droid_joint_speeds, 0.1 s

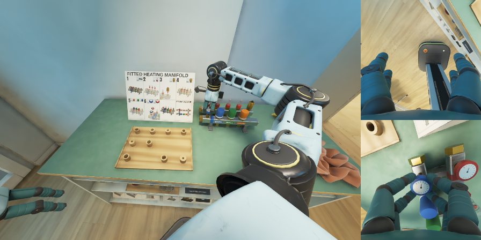R joints 65 90 -63 94 -90 92 -115, 403 -520 126, 0 0 -100, 48 -88 0, 16, tips 19 -16 130, 19 17 130, -19 17 131, -19 -16 131. L joints 80 54 -61 126 -82 110 -18, 368 183 208, 0 0 -100, 0 -100 0, 112, tips 19 66 131, 19 -66 131, -19 -66 131, -19 66 131. Torso joints 607. Base. Head -41 44. Camera 115 -56 551, 54 -48 -69, -66 -75 0

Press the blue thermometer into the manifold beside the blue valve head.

[-0.04, -0.03, -0.03, -0.04, -0.02, -0.07, -0.02, 0.99, 0.000, 0.000, 0.000, 0.000, 0.000, 0.000, 0.000, 0.000, 0.000, 0.000, 0.000, 0.000, 0.00, -0.01, 0.00, -0.01, 0.00, 0.00, 0.00, 0.00, 0.000, 0.000, 0.000, 0.000, 0.000, 0.000, 0.000, 0.000, 0.000, 0.000, 0.000, 0.000, 0.000, 0.000, 0.000, 0.00, 0.00, 0.00]
